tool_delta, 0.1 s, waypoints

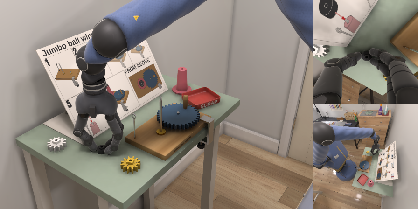R -169 629 833, -1 100 -1, 100 1 -5, 22, tips 0 -23 177, 15 20 178, -15 23 178. Base. Camera 651, -1 51 86, 100 1 0

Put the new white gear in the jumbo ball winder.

R501499501500500500483t500509497i500496498m500492498 B500500500
